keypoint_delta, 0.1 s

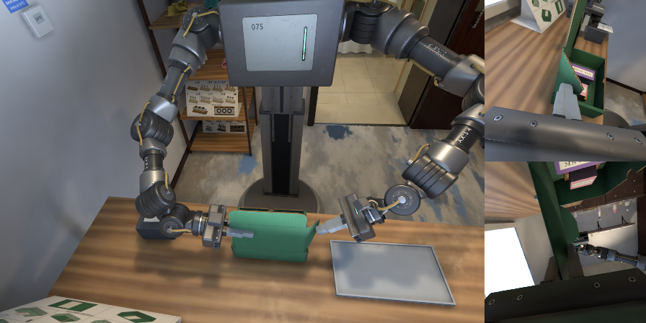R -45 649 358, 98 17 -12, 12 1 99, 10. L 149 655 354, -85 53 -3, -4 0 100, 0. Base. Camera 817, -7 72 69, 99 10 0

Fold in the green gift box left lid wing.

R500500500499500500499500490 L470500516500500502500500502 B500500500
